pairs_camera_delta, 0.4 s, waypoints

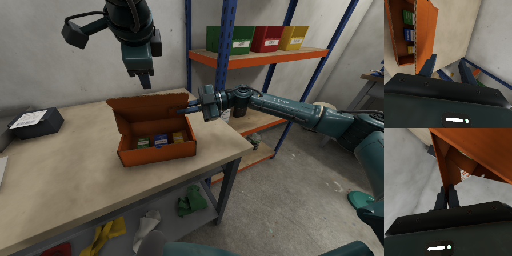R -41 -62 452, -98 20 5, 18 97 -18, 7. L -120 -140 347, -17 21 96, -18 -97 18, 55. Base. Camera 1214, 0 -80 -60

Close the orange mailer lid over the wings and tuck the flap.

R: position x=+0 y=+1 z=+1 rotation rx=-0.2 ry=+0.0 rz=+0.0 grip=-7 | L: position x=-3 y=+24 z=+2 rotation rx=+0.1 ry=+0.7 rz=+0.4 | base forward=+0 left=+0 turn_left=+0.0
